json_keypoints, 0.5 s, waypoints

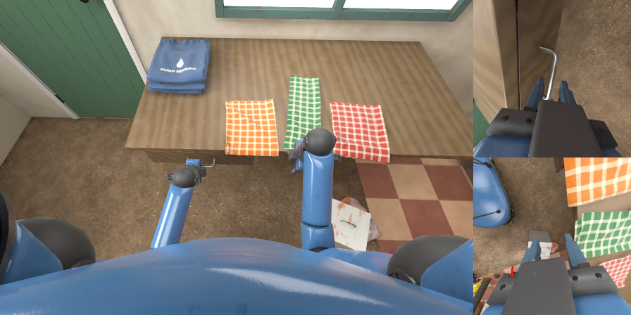R 444 -199 868, 21 0 -98, 98 0 21, 50. L 470 180 742, 57 0 -82, -82 -1 -57, 32. Base. Camera 95 3 1545, 47 2 -88, 4 -100 0
{"right": {"points": [418.0, -199.7, 985.2, 409.4, -199.2, 860.4, 478.1, -199.4, 875.5]}, "left": {"points": [401.3, 179.8, 841.0, 448.4, 180.1, 727.6, 491.0, 180.5, 757.2]}, "base": [0.0, 0.0, 0.000]}

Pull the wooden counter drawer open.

{"right": {"points": [417.9, -199.7, 985.2, 409.3, -199.2, 860.5, 477.9, -199.4, 875.6]}, "left": {"points": [407.1, 180.8, 829.9, 454.5, 181.1, 716.7, 497.0, 181.5, 746.3]}, "base": [0.0, -0.1, 0.000]}
